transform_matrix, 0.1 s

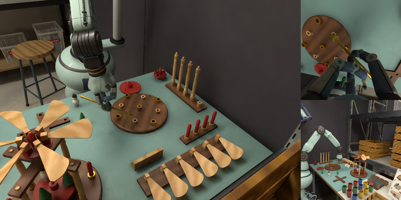R 434 -81 919, 8 17 -98, -43 -88 -18, 16, tips 0 28 101, 10 4 146, -9 4 147. Base. Camera 1016 -296 1432, -65 44 -62, 54 84 4
matrix: 0.900 -0.428 0.082 0.434 -0.436 -0.885 0.166 -0.081 0.002 -0.185 -0.983 0.919; gripper: 0.016; thumb: 0.000 0.028 0.101; index: 0.010 0.004 0.146; middle: -0.009 0.004 0.147
base: 0.000 0.000 0.000

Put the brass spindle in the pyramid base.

matrix: 0.897 -0.441 0.003 0.433 -0.441 -0.897 0.021 -0.067 -0.007 -0.020 -1.000 0.935; gripper: 0.001; index: -0.001 0.003 0.142; middle: 0.002 0.002 0.142
